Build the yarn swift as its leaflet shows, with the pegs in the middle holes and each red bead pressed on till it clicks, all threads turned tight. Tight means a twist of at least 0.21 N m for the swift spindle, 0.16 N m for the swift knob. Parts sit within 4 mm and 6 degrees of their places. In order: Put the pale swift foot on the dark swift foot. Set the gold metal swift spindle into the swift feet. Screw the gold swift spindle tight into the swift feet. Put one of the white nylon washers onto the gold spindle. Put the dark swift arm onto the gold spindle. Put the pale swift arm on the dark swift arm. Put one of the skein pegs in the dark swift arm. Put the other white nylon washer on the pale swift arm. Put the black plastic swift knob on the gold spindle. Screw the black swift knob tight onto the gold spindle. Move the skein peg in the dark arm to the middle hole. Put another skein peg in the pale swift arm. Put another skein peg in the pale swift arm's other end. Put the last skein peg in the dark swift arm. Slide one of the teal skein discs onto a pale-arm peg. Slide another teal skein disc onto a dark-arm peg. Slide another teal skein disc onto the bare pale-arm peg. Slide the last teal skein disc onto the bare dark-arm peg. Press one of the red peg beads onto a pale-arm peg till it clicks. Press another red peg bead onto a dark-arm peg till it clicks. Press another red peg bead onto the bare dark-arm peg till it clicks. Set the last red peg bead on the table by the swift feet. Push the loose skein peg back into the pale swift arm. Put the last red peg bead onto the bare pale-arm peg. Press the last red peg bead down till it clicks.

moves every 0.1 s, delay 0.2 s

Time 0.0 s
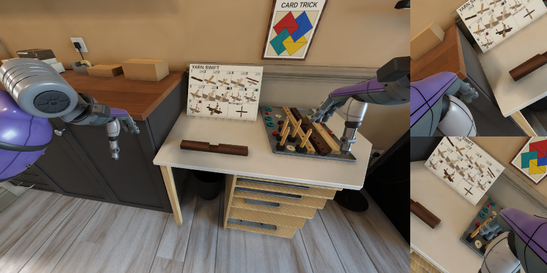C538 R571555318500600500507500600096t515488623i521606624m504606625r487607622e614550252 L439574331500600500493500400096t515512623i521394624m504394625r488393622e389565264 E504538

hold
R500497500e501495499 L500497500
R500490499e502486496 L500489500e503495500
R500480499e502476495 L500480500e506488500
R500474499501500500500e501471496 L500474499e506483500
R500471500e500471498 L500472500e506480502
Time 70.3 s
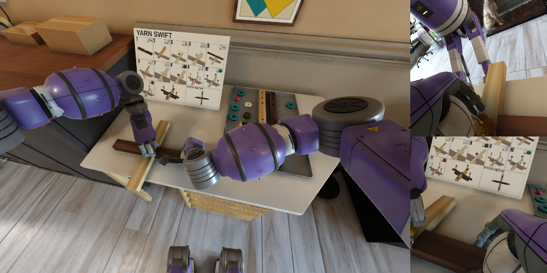C554 R478624311459591509521500598035t514523624i521572626m504573625r487568621e564558292 L446619317499600500454499589037t515479624i524427625m506427625r490460566e403549284 E502554

L500500500500447499500
L500500500501447499500
L500500500501448500500e472490464
L500500499501450500500
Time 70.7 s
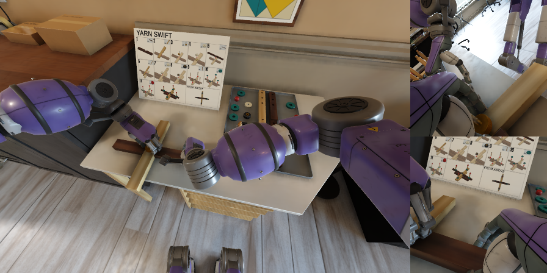C554 R478624311459591509521500598035t514523624i521572626m504573625r487568621e564558292 L446619317499600499406500533037t515479624i524427625m506427625r490460566e390549272 E502554

L501500499501455499500
L501500499501459499500
L500500499500461500500
L501499499500464499500
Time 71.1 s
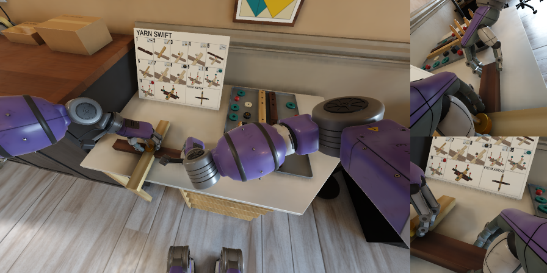C554 R478624311459591509521500598035t514523624i521572626m504573625r487568621e564558292 L446619317499600500406499466037t515479624i524427625m506427625r490460566e381545259 E502554

L502500499500464499500t500495500i500504500m500505500e496509487
L501500500501462500500t500489500i500510500m500511500e499520487
L500500501501461500500t500488500i500511500m500512500
L499499502501473500500t500490500i500511500m500502500
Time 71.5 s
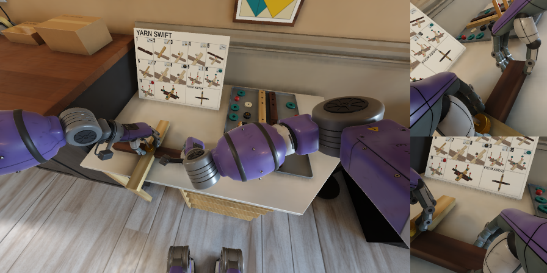C554 R478623311459591509521500598035t514523624i521572626m504573625r487568621e564558292 L446619317500600499441499419029t515475625i524431625m506431626r490460566e378547252 E502554

Lt501489497i499502499m500506497r500500499
Lt503476491i498506497m500512494r500500497
L500501500500502500500t503474489i498508496m499513494
L500501500500515500500t503476491r500500497
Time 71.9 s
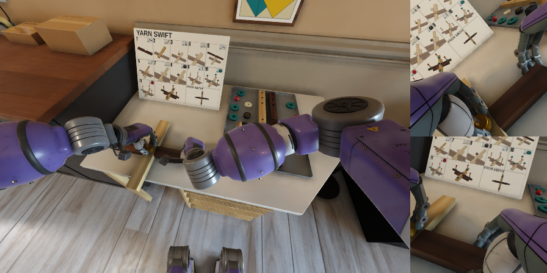C554 R478624311459591509521500598035t515523624i521572626m504573625r487568621e564558292 L446619317500600500461500408023t515472625i524435626m506433626r490460565e379550251 E502554

L501501499500529500500t502477491r500500497e499487504
L500501499500537500500t502476491e500480510
L500501500500537500500t502473489i498511496m501514494r500500497
L500501501500536500500t502469487i498513496m501516493r500499497
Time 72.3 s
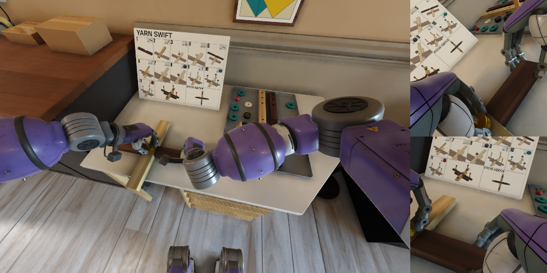C554 R478624311459591509521500598035t515522624i521572626m504573625r487568621e564558292 L446620317499600500438500421021t516471624i523435625m505434625r490460561e378548251 E502554

L500501500499537500500t501468486i498514495
L501500500499539500500r500499498
L501501500500543500500r500499498
L501501500500547499500e518509528
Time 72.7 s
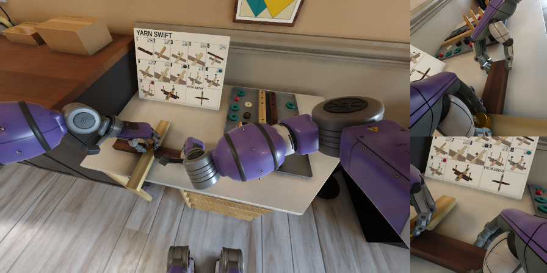C554 R478624311459591509521500598035t515523624i521572626m504573625r487568621e564558292 L446620317499600500407499463021t517471624i524435625m506434625r490459558e380544256 E502554

L502500500499551500500
L502500499499554500500
L502500499499553500500e531507536
L502500499499554500500
